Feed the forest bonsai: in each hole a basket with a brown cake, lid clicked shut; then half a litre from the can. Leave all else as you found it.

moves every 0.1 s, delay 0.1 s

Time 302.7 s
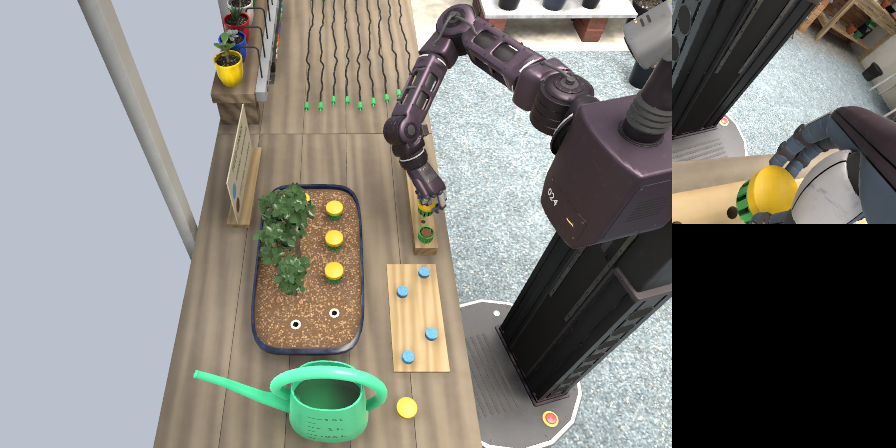C553 R551734448501600501571500430034t513514604i520560606m505562605r492536547l482535543e564660509

hold
R500490498500501500500
R499481497500503500500
R496477490500509501500
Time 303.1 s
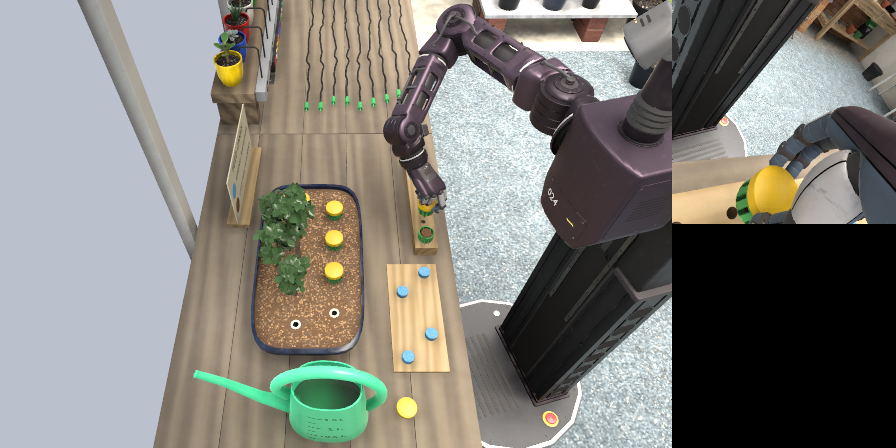C553 R551732447500600500571500429034t513514604i520560605m505562605r492536547l482535543e566659510

R492478483500514501500
R488481476500517500500
R486485473500519500500
R484489470500519500500
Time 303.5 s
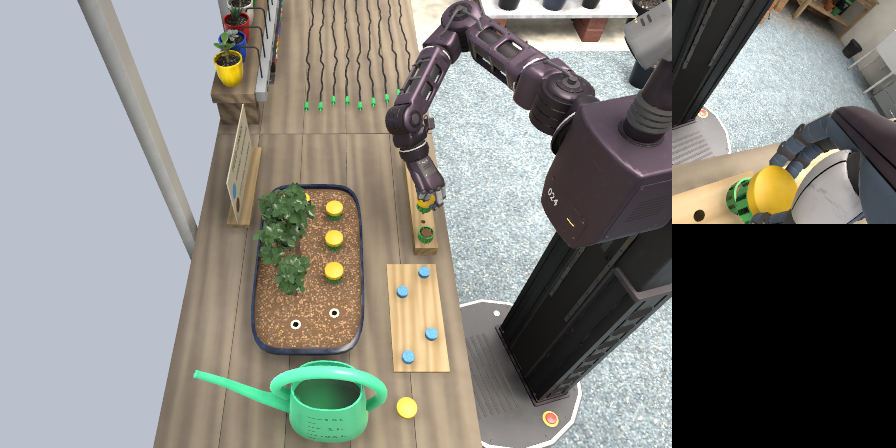C553 R547724440500600501556501417034t513514605i520560605m505562605r492536547l482535543e565658509

R483491469500519500500
R481492467500519500500
R479494466500520501500e477495486
R477496466500520501500e474494482
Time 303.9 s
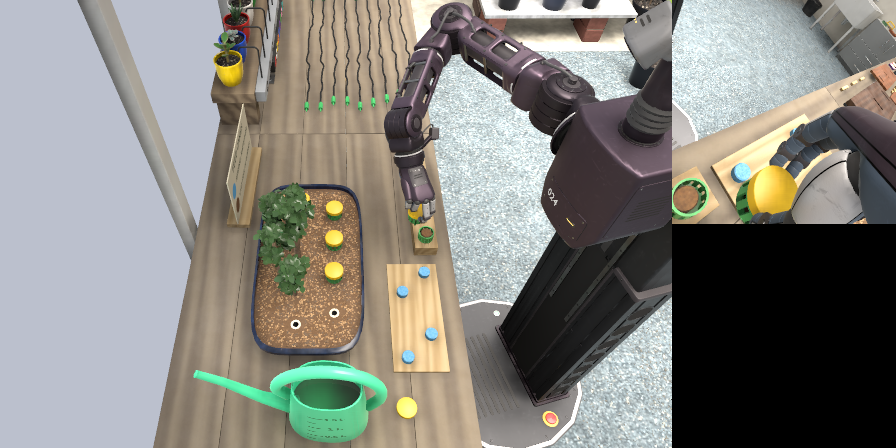C553 R539720426500600501528501404034t513514605i520560605m505562605r492536547l482535543e556656504

R475498465499519501500e473494479
R471500463499519501500
R468501461499519500500
R466502461499519500500
